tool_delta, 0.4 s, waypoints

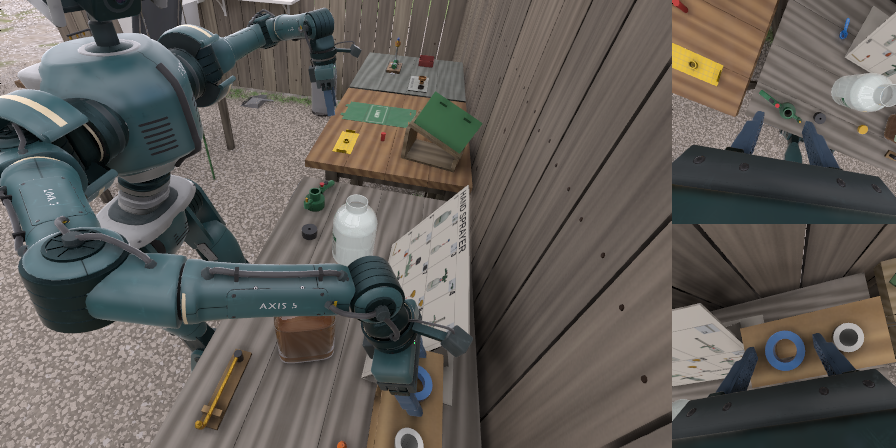R 137 511 217, 40 91 -11, -25 0 -97, 78. L 1 409 941, 17 98 -2, -5 -1 -100, 54. Base. Camera 746, 2 68 74, 100 -3 0

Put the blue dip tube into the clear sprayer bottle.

R499500503500500500500 L500500500 B500500500
